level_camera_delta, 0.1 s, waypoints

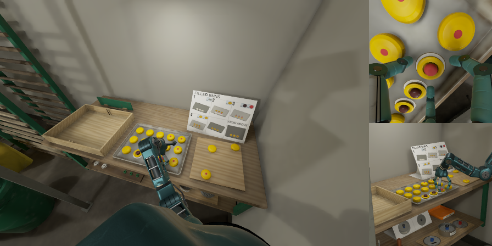R -144 689 384, 0 100 0, -27 0 -96, 80, tips 0 -46 152, 42 24 151, -43 25 151. Base. Head 47 45. Camera 1518, 0 71 71, 100 0 0

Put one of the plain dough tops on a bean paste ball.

R500500500500500500493t500502501i497498501m504497501 B501500500 E499500
